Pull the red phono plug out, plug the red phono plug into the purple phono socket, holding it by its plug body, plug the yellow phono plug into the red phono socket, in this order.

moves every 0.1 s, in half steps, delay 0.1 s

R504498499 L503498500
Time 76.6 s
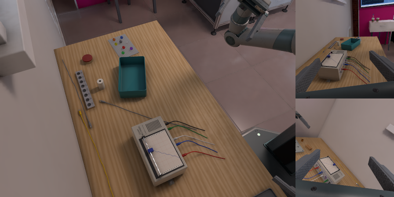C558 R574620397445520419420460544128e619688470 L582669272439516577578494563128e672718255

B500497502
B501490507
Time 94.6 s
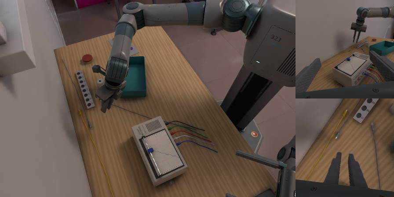C558 R446708366467594495562526574019e484648453 L565669286410516541541494591128e652718312

R394516528503546513500e495508453
R395520527505544512500
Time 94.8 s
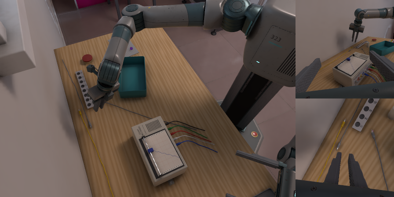C558 R434710369463593502572528563019e484649450 L565669286410516541541494591128e652718312

R402530526503542510500
R408542524503536510500
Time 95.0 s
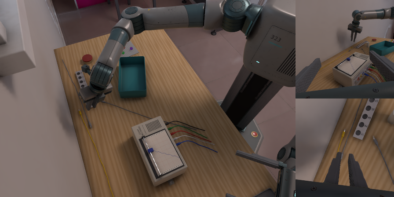C558 R427711371461592506578529556019e484650445 L565669286410516541541494591128e652718312

R424556521501524507500
R437562515
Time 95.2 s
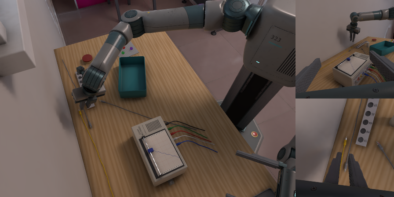C558 R419715373460591511582530548019e484652442 L565669286410516541541494591128e652718312

R458556512
R475540508500500503500
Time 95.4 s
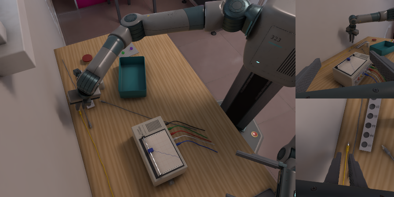C558 R414721375460591513584530545019e484654440 L564669286410516541541494591128e652718312

R490522503
hold
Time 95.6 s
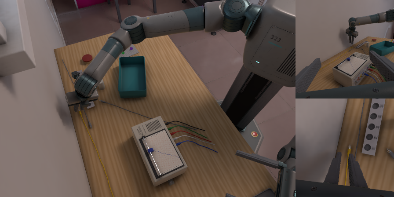C558 R411725375460591513584531545019e484655439 L565669286410516541541494591128e652718312

hold
hold
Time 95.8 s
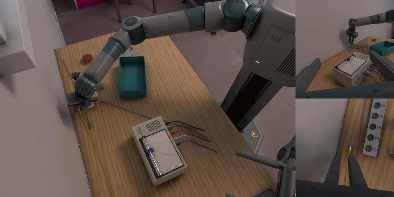C558 R411725375459591513584531545019e484655439 L565669286410516541541494591128e652718312

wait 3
R504494499
hold
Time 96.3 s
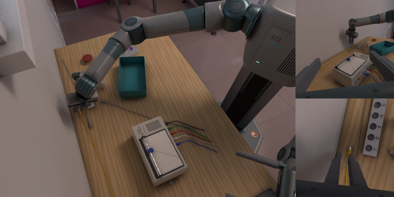C558 R411725375459590513583531545019e484655439 L565669286410516541541494591128e652718312

hold
hold
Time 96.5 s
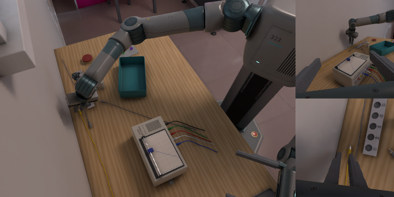C558 R412725375459590512583531545019e484655439 L565669286410516541541494591128e652718312

hold
R501500502499500498500
R503504503496498495500
R501510504491496492500
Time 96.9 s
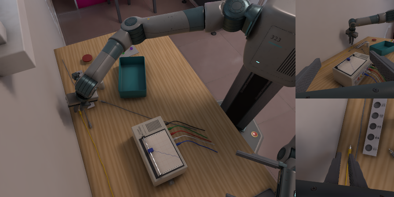C558 R412726375460591512584531545019e484655439 L565669286410516541541494591128e652718312

R501516507486494486500
R500524513481492480500
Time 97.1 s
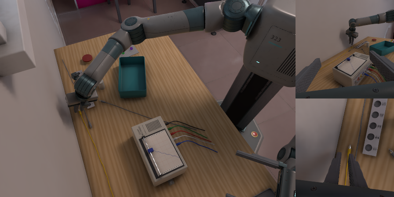C558 R411727375462592509584530546019e484655441 L565669286410516541541494591128e652718312

R500528513477490475500
R500528513475490476500
